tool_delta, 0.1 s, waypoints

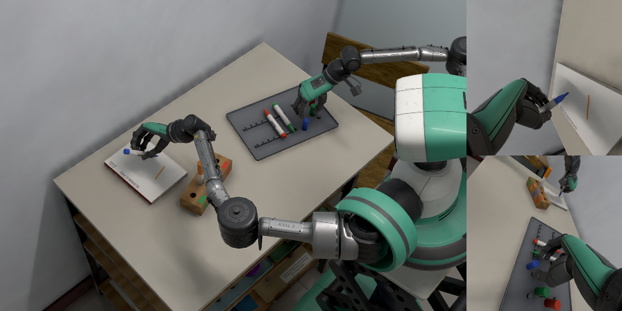R 282 1407 1210, -2 100 0, -96 -2 -28, 28, tips 15 25 124, 24 68 126, 6 69 125, -10 40 66, -21 39 59. L -217 1392 1029, -59 72 -37, 51 -2 -86, 10, tips 15 -34 124, 20 -59 126, 4 -59 125, -13 -60 120, -28 -55 109. Base. Camera 1486, 3 80 59, 100 -3 0

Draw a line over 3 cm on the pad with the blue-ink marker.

R499500500500500500501t500500500i500500500r500500500l499500500 L499499512498497495490t501480492i499514495m500507497r500501500l500500500 B500500500
